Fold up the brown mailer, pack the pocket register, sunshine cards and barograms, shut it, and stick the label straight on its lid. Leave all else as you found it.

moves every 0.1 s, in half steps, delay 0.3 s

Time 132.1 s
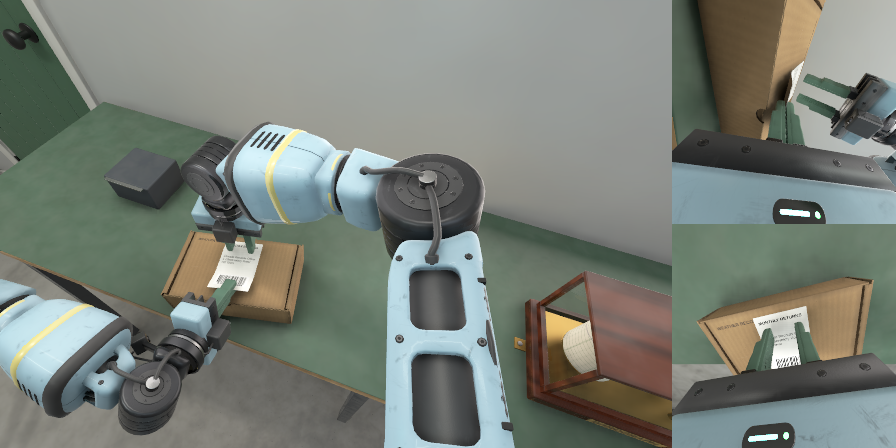C554 R464640334500600500599500488030e528563298 L462640316527533590503406534000e378600292

hold
hold
L500496500500500500515
L500492500
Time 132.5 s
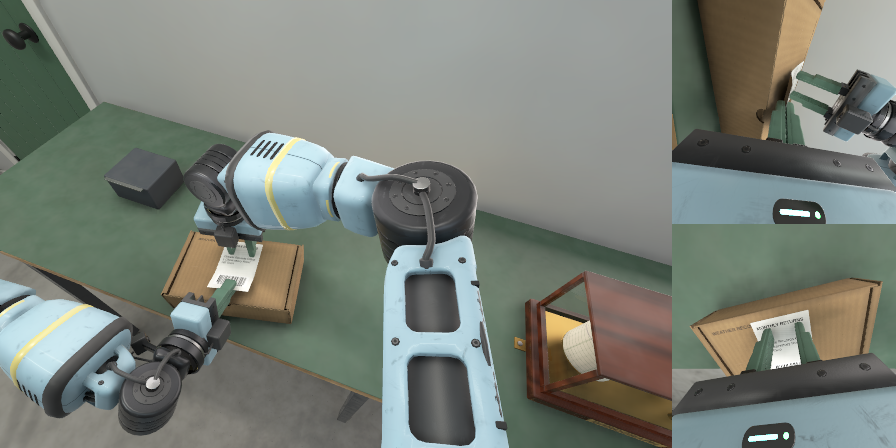C554 R464643334500600500599500488030e528565298 L462640316526533591503406534000e378600292

R498512500 L500494498
L497498492
L491490473
R498510500 L480482456
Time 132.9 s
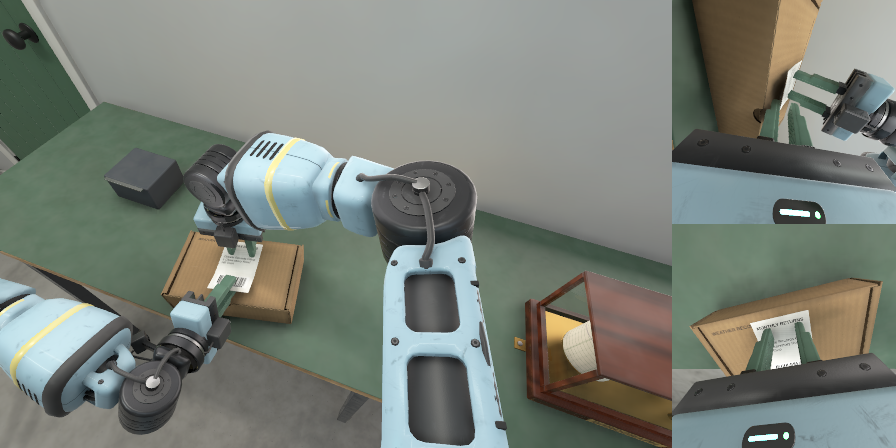C554 R464643334500600500599500488030e528565298 L462639316526533591503406533014e378599292

R498496496 L454478464
R497482488 L428482485e436478498
R493476469 L406486503500500500500e409464492
R494486452 L397492512e394456482
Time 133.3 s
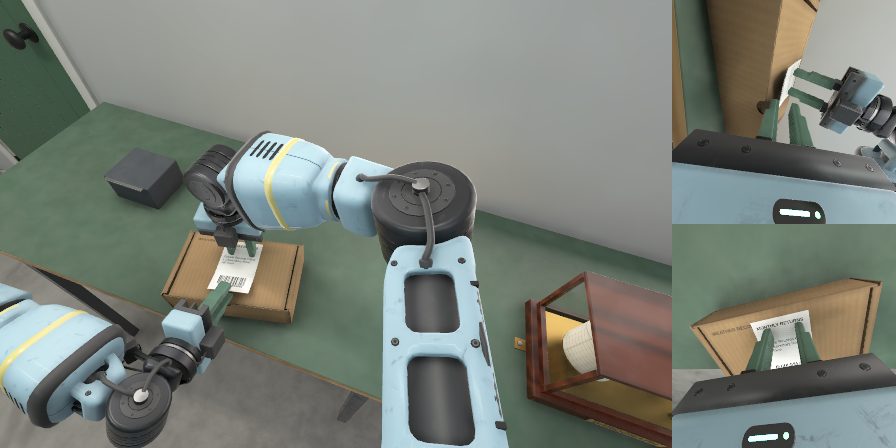C554 R464643334500600500599500488030e528565298 L460637311526533590503406534015e377600292

R494506458 L394492524e387450470
R498520478 L399490538e390444464
R499528492 L406488551e398440457
R500524498 L415486558500500500540e414442456
